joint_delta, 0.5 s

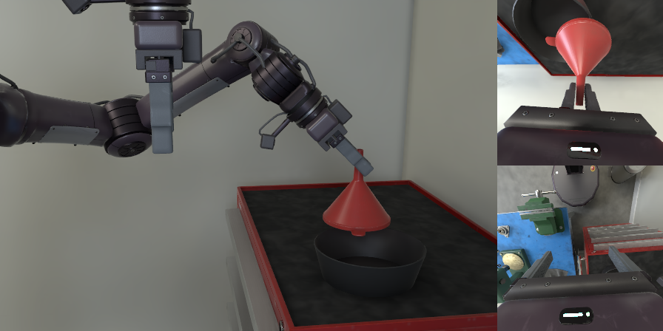R joints 147 9 -102 95 -84 55 173, 375 18 288, 0 0 -100, 0 100 0, 110. L joints 68 43 -37 83 -77 -35 95, 698 262 175, 69 -12 -71, 17 99 0, 17. Torso joints 753. Camera 395 -600 404, 12 96 -25, 99 -12 0

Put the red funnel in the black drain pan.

R500498501499500500501500 L515448481488505483499495
